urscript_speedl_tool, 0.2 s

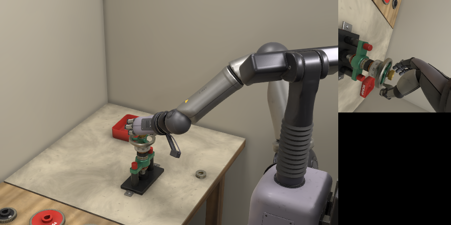R -66 825 1378, 0 61 79, -100 -3 2, 60, tips 13 3 104, 18 75 105, 3 75 105, -11 76 102. Base. Camera 1848, 1 48 88, 100 -1 0

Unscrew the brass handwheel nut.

speedl(in_tool([0.005, -0.002, -0.011, 0.04, 0.67, 0.09]), a=5)
rq_move(64)
set_thumb([0.000, 0.000, 0.000])
set_index([0.000, 0.000, 0.000])
set_middle([0.000, 0.000, 0.000])
set_ring([0.000, 0.000, 0.000])
set_base([0.000, 0.000, 0.00])
